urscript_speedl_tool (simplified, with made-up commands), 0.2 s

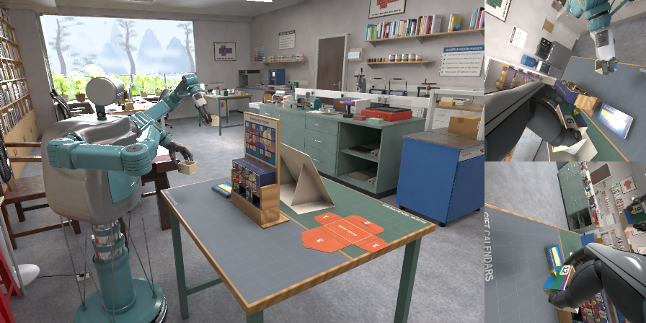R -282 435 1326, 34 92 -21, 52 0 85, 48, tips 16 14 125, 21 77 126, 4 77 125. L -185 254 1512, 33 94 11, -33 0 95, 48, tips 16 -15 124, 21 -78 125, 5 -78 125. Base. Camera 628, -1 30 95, 100 3 0

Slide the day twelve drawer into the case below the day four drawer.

right: speedl(in_tool([0.000, 0.000, 0.000, 0.00, 0.00, 0.00]), a=5)
right: rq_move(167)
right: set_thumb([0.000, 0.000, 0.000])
right: set_index([0.000, 0.000, 0.000])
right: set_middle([0.000, 0.000, 0.000])
left: speedl(in_tool([0.000, 0.000, 0.000, 0.00, 0.00, 0.00]), a=5)
left: rq_move(166)
left: set_thumb([0.000, 0.000, 0.000])
left: set_index([0.000, 0.000, 0.000])
left: set_middle([0.000, 0.000, 0.000])
set_base([0.207, -0.207, 0.56])
